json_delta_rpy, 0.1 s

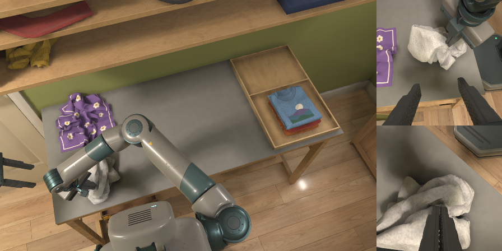R 462 200 856, 18 -27 -95, -52 79 -32, 3. L 516 394 994, -3 -57 -82, -100 -1 4, 68. Base. Camera -104 -49 2191, 47 -15 -87, -31 -95 -1

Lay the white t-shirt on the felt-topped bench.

{"right": {"position": {"x": 0.2, "y": -0.2, "z": 2.0}, "grip": 0.05}}
